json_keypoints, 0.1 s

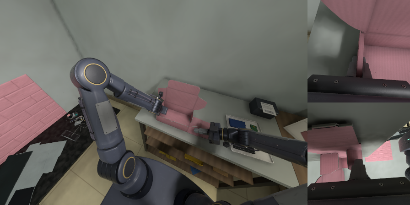R 412 -73 47, 1 88 -47, -100 0 0, 0. L 482 184 21, 56 1 -83, 1 -100 0, 9. Base. Camera 43 34 619, 60 29 -75, 43 -90 0
{"right": {"points": [411.1, -178.5, 103.2, 421.9, -72.6, 46.9, 401.9, -72.5, 46.8]}, "left": {"points": [414.9, 183.1, 121.1, 481.9, 169.9, 21.4, 481.5, 198.8, 21.5]}, "base": [0.0, 0.0, 0.000]}

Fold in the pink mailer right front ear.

{"right": {"points": [430.7, -156.1, 105.4, 442.0, -50.2, 49.3, 422.0, -50.0, 49.1]}, "left": {"points": [414.3, 182.7, 120.1, 482.2, 173.3, 21.0, 482.1, 193.7, 21.2]}}
